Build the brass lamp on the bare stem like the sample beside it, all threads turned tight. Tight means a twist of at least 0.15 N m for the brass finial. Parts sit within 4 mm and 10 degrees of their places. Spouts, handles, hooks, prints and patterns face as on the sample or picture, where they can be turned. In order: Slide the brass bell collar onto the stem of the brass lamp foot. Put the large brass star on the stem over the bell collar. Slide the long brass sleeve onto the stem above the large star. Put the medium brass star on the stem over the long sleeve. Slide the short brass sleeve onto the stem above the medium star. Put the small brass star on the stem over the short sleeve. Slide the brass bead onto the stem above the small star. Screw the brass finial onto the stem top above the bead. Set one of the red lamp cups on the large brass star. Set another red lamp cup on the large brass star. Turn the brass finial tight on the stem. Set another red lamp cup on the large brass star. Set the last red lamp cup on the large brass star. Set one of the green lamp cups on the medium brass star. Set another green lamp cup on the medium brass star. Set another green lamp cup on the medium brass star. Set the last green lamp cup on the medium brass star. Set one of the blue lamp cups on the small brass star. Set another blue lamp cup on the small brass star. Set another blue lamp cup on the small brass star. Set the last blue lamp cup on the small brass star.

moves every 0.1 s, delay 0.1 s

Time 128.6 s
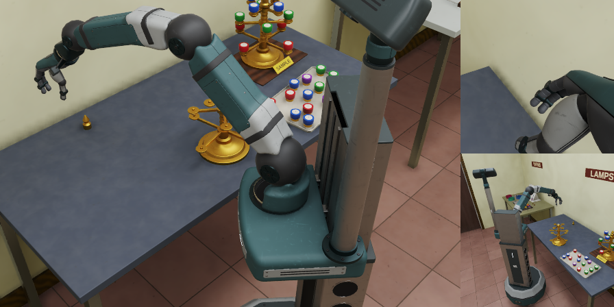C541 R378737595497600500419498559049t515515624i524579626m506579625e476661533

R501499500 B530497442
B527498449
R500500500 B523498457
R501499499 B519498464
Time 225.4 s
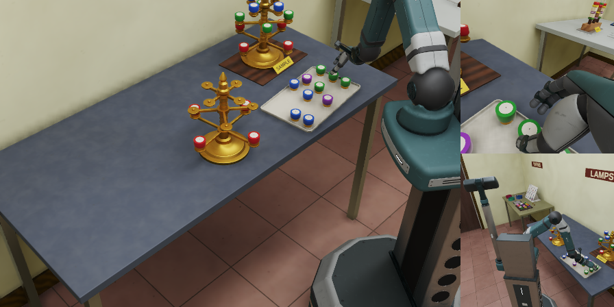C541 R597794705451584523542500591044t515517624i524576625m506576625e619670635

R500520500
R500516500t500505500i500494500m500494500
R500510499t500501500i500499500m500499500
R500505500t501508499i499496499m500497499
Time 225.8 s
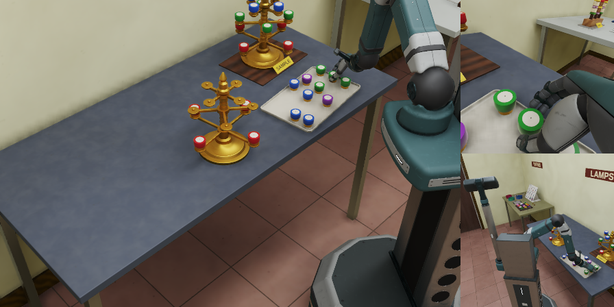C541 R597802705451584523542500591039t515519624i524573625m506573625e618676639

Rt500504500i500495500m500495500
Ri500496500m500496500
Rt500497501i500502501m500497501
Rt500502500i500499500m501500500
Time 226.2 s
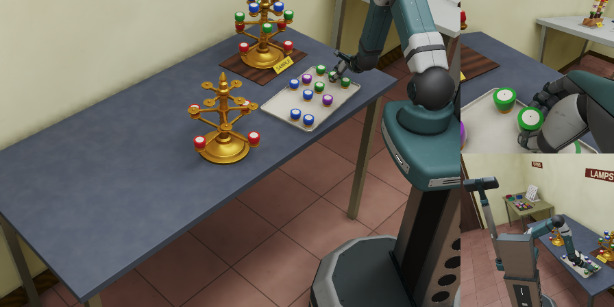C541 R597803705451584523542500591033t515522624i524571625m506570625e618677639

R500498500t501510498i499496499m500497499
R500486500t501518496i499491498m500494498
R499473499t501513497i499493498
R493467492500499500500t501512497i499492498m500493498
